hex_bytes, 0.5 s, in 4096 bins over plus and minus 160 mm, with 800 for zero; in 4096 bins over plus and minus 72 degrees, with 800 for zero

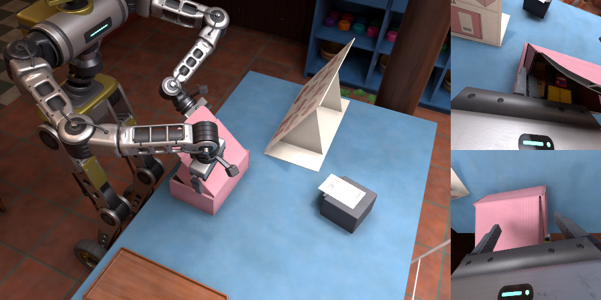R -32 874 799, 3 95 33, -46 30 -83, 110. L -14 920 1000, 71 58 -39, -46 -4 -89, 2. Base. Camera 1023, 1 70 71, 100 -1 0

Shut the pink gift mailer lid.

83077AAAE8077BD806000800800800800804802FFC800800800
